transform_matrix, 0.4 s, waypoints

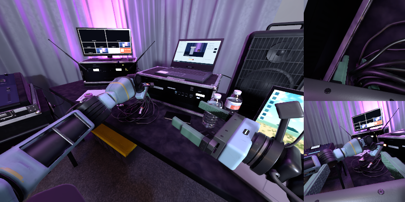R 494 96 236, 27 96 7, 96 -28 0, 110. L 803 465 31, 55 -8 -83, -82 -27 -51, 25. Head 34 28. Camera 246 51 396, 73 50 -48, 56 -83 0
right matrix: -0.020 0.961 0.275 0.494 -0.072 -0.275 0.959 0.096 0.997 -0.001 0.075 0.236; gripper: 0.110
left matrix: 0.180 -0.817 0.548 0.803 -0.960 -0.268 -0.084 0.465 0.216 -0.511 -0.832 0.031; gripper: 0.025
head: 0.599 0.497

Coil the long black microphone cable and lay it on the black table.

left matrix: 0.178 -0.814 0.553 0.801 -0.961 -0.266 -0.081 0.466 0.213 -0.517 -0.829 0.031; gripper: 0.033
head: 0.596 0.497
